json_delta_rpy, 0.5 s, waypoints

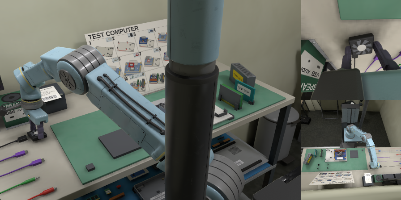R 679 250 26, 0 15 -99, -99 -17 -2, 49. Base. Camera -262 363 625, 73 -47 -50, -55 -84 -2

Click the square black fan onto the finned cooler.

{"arm": {"position": {"x": -0.5, "y": -1.4, "z": 9.0}, "grip": 0.54}}
